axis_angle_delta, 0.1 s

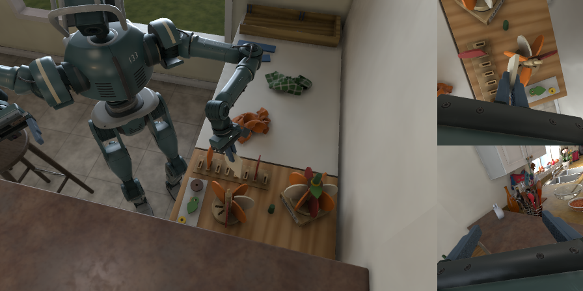R 399 -333 1367, 99 7 -9, 6 -99 -15, 110. L 513 222 1053, 34 10 -94, 28 -96 0, 5. Base. Camera 1001 -129 1967, -50 30 -81, 52 85 0

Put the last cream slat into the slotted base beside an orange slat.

right position: 0.0 0.0 0.0
left position: 0.6 -2.1 0.6; rotation: -0.01 0.00 1.00 9.8; gripper: 0.0
base: 0.0 0.0 0.0
